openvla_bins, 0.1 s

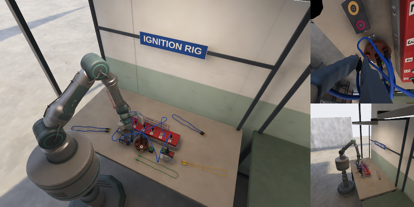R -165 253 1218, 22 90 38, 91 -33 26, 12. Base. Camera 1179, 2 -70 -71

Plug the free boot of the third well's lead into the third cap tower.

130 130 125 129 130 131 0 128 128 128
